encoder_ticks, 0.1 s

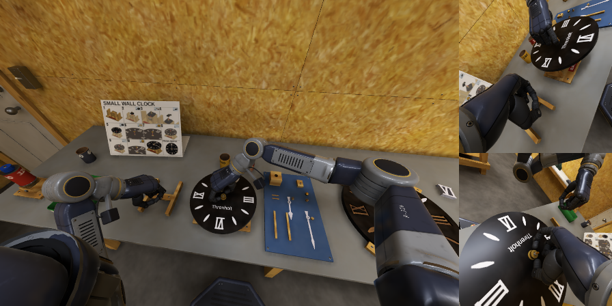R joints 14 80 -94 79 113 -61 -59, 405 82 109, -1 2 -100, -42 91 2, 8, tips 9 31 107, 26 63 108, 6 45 70, -10 42 62, -22 41 56. L joints 87 24 -46 126 60 -113 -36, 331 303 144, 0 0 -100, -82 57 0, 0, tips 17 -40 106, 20 -51 108, 6 -44 68, -10 -41 60, -22 -40 55. Torso joints 650. Base. Camera 114 13 635, 70 10 -70, 15 -99 0
2205,2962,979,2948,3337,1352,1376,8,9,31,107,26,63,108,6,45,70,-10,42,62,-22,41,56,3036,2323,1522,3477,2735,764,1640,0,17,-40,106,20,-51,108,6,-44,68,-10,-41,60,-22,-40,55,650,0,0,2048

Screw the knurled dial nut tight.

2205,2962,979,2948,3337,1353,1377,1,7,37,106,27,56,107,6,45,69,-10,42,62,-22,41,57,3036,2323,1522,3477,2735,763,1639,1,18,-42,105,20,-48,107,6,-44,68,-10,-41,59,-21,-40,55,650,0,0,2048
